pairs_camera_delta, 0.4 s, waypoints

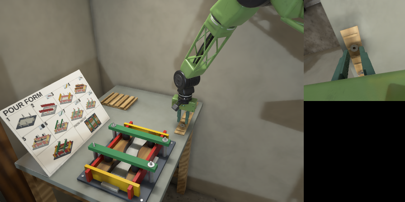R 153 107 1042, 0 86 51, -91 -21 35, 28. Base. Camera 663, 0 -86 -51

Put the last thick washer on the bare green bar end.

position x=+0 y=+20 z=+12 grip=-1 | base forward=+0 left=+0 turn_left=+0.0
